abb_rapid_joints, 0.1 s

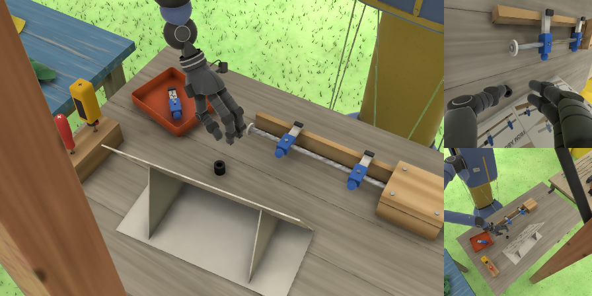R joints 94 47 -101 103 -51 14 64, 805 -115 99, 9 55 -83, 4 83 55, 43, tips 0 -35 177, 15 30 178, -15 30 178. Torso joints 675. Camera 1431 461 1043, -47 -44 -76, -65 76 -4
MoveAbsJ [94.2,47.1,-100.8,103.2,-50.6,13.9,63.8], vmax, fine, tool0;
g_MoveTo 42.6;
Set_thumb [0.0,-35.1,176.8];
Set_index [15.2,29.8,177.9];
Set_middle [-15.2,30.1,177.9];
Set_torso [675.2];

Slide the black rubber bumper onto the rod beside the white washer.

MoveAbsJ [96.9,44.2,-103.4,103.0,-52.8,10.2,55.7], vmax, fine, tool0;
g_MoveTo 39.2;
Set_thumb [0.0,-32.1,175.8];
Set_index [15.2,29.2,178.0];
Set_middle [-15.2,29.5,178.1];
Set_torso [679.7];
